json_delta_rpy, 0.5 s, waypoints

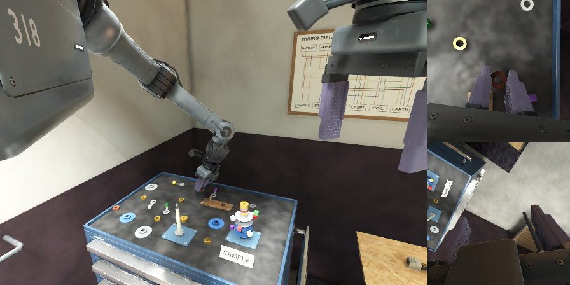R 387 -64 455, 0 0 -100, 0 -100 0, 94. L 343 583 52, -26 36 -90, 80 60 1, 25. Base. Camera 149 -244 542, 28 90 -33, 95 -31 -3

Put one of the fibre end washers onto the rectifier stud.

{"right": {"position": {"x": -0.1, "y": -0.1, "z": 0.0}}, "left": {"position": {"x": -89.6, "y": -141.1, "z": 81.4}, "rotation": {"roll": -0.2, "pitch": 0.3, "yaw": 26.6}, "grip": 0.00}, "base": {"forward": 0.0, "left": 0.1, "turn_left": 0.0}}
